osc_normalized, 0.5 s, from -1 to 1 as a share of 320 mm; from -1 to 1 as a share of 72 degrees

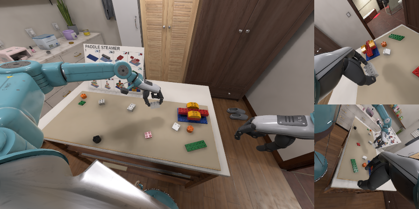R 399 -157 181, 0 0 -100, 17 99 0, 27, tips 15 18 124, 15 76 126, 6 44 74. L 480 216 105, -3 -15 -99, -58 81 -10, 27, tips 15 -17 124, 15 -74 125, 6 -44 63. Base. Head 27 47. Camera 149 36 496, 61 31 -73, 45 -89 0

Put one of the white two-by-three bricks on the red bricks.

[0.000, 0.000, 0.000, 0.000, 0.000, 0.000, 0.45, 0.000, 0.000, 0.000, 0.000, 0.000, 0.000, 0.000, 0.000, 0.000, 0.175, -0.366, 0.030, -0.033, 0.007, -0.154, 0.76, 0.000, 0.000, 0.000, 0.000, 0.000, 0.000, 0.000, 0.000, 0.000, 0.000, 0.000, 0.000, 0.000, 0.000]
